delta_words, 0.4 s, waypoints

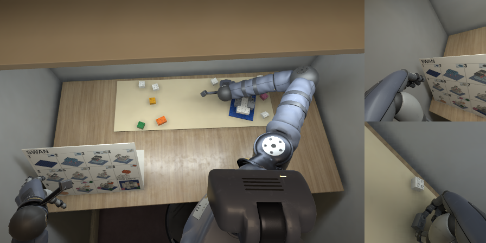R 248 1069 591, 25 97 -1, 6 0 100, 15, tips 15 25 124, 15 68 125, 6 44 74, -10 40 65, -22 39 59. L -402 758 59, 0 100 0, 74 0 -68, 96, tips 15 12 123, 21 -106 124, 4 -106 125, -13 -107 122, -28 -104 102. Camera 1098, 2 93 37, 100 -2 0

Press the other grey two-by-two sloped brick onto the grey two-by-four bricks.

R right 1 up 21 cw 10 close 15t502522494i503478493m500500495r500500495l501501496 L right 0
